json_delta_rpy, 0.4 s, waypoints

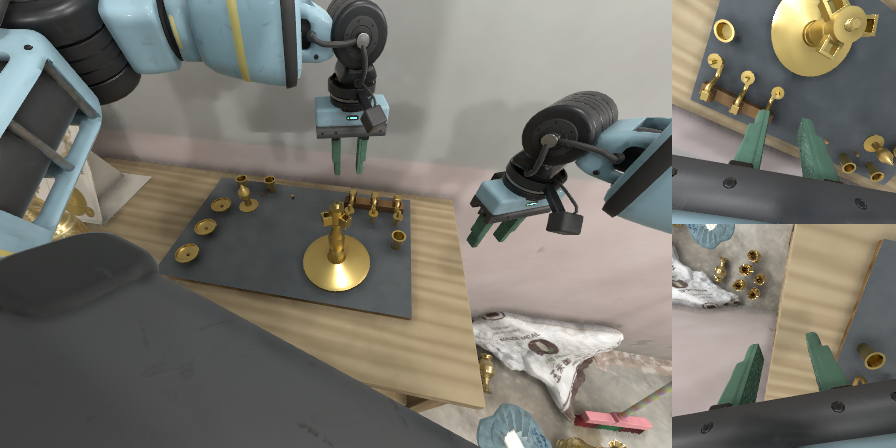R 542 -92 127, -1 0 -100, -63 78 0, 45. L 536 183 197, -1 -1 -100, -51 86 0, 30. Base. Head 26 50. Camera 172 34 493, 58 28 -76, 43 -90 0

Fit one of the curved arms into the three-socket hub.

{"right": {"position": {"x": -0.1, "y": -0.1, "z": 0.1}}, "left": {"position": {"x": 71.7, "y": 13.4, "z": -87.9}, "rotation": {"roll": 0.2, "pitch": -0.5, "yaw": -14.7}}, "base": {"forward": 0.1, "left": -0.1, "turn_left": 0.0}}
